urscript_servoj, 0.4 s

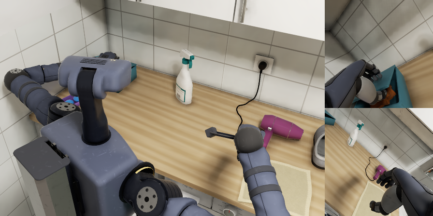R joints 136 86 -105 136 -88 64 -150, 415 -249 234, 21 10 -97, 87 43 23, 50, tips 15 14 124, 21 79 125, 4 79 125, -12 80 121, -28 81 110. L joints 72 94 -78 107 24 -42 76, 548 580 129, 47 24 -85, -75 -40 -53, 33, tips 15 -23 124, 21 -70 126, 4 -70 125, -13 -71 121, -27 -73 109. Torso joints 658. Base. Camera -316 -625 980, 56 57 -60, 71 -70 1
servoj([2.3718, 1.4964, -1.8305, 2.3745, -1.5431, 1.1110, -2.6213]) # right
rq_move(123) # right
set_thumb([0.015, 0.014, 0.124]) # right
set_index([0.021, 0.079, 0.125]) # right
set_middle([0.004, 0.079, 0.125]) # right
set_ring([-0.012, 0.080, 0.121]) # right
set_little([-0.028, 0.081, 0.110]) # right
servoj([1.2613, 1.6483, -1.3628, 1.8755, 0.4257, -0.7339, 1.3183]) # left
rq_move(169) # left
set_thumb([0.015, -0.023, 0.124]) # left
set_index([0.021, -0.070, 0.126]) # left
set_middle([0.004, -0.070, 0.125]) # left
set_ring([-0.013, -0.071, 0.121]) # left
set_little([-0.027, -0.073, 0.109]) # left
set_torso([0.658])
set_base([0.000, 0.000, 0.0000])

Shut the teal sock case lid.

rq_move(122) # right
set_thumb([0.015, 0.015, 0.124]) # right
servoj([1.2198, 1.6713, -1.4153, 1.9075, 0.3077, -0.7110, 1.4489]) # left
rq_move(170) # left
set_thumb([0.014, -0.024, 0.124]) # left
set_index([0.021, -0.071, 0.126]) # left
set_middle([0.004, -0.071, 0.126]) # left
set_ring([-0.013, -0.071, 0.122]) # left
set_base([0.000, 0.000, -0.0001])
